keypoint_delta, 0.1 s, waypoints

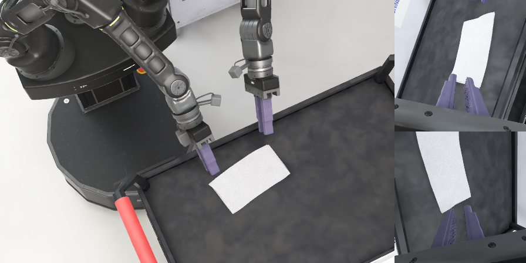R -41 1600 587, 32 77 -55, 44 -63 -63, 17. L 103 1597 693, 10 66 -75, -40 71 58, 17. Camera 2539, -4 92 39, 100 5 0

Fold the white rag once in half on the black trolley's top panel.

R497471505499500500499500500 L499472508500500499500500499
